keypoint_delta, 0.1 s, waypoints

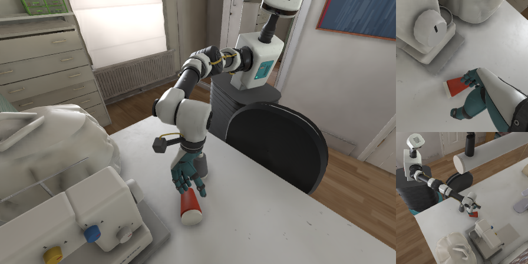R -15 456 284, 35 80 -49, -64 58 49, 73, tips 14 3 125, 21 91 126, 4 91 126, -12 91 122, -27 89 109. Camera 564, 0 65 76, 100 -1 0

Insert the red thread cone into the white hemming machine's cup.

R500502505495487483505500497t500500500i500500500m500501500r500500500l499503499
